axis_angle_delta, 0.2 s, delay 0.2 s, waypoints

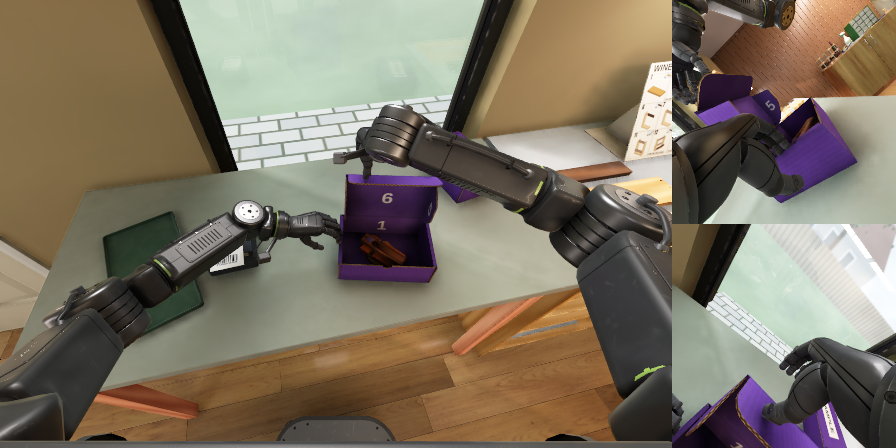R 602 -58 1118, 19 2 -98, 98 10 19, 48, tips 12 9 104, 18 69 105, 4 70 105, -11 70 102, -23 72 92. L 524 18 933, 7 -52 -85, -11 85 -52, 36, tips 13 -14 105, 17 -63 105, 3 -63 105, -11 -64 102, -24 -66 92. Base. Head 0 52. Camera 126 1 1520, 61 0 -79, 0 -100 0

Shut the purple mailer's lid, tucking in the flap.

right position: -4.0 0.2 -2.3; rotation: 0.23 -0.79 0.57 1.8; gripper: 4.9; thumb: 0.0 -0.1 0.0; index: 0.0 0.0 0.0; ring: 0.0 0.1 0.1
left position: 0.0 0.1 -1.0; rotation: 0.99 0.10 0.12 1.3; gripper: 2.1; thumb: 0.0 0.0 0.0; index: 0.1 1.5 -0.2; middle: 0.0 0.0 0.0; ring: 0.0 0.0 0.0; little: 0.0 0.0 0.0
base: 0.0 0.0 0.0
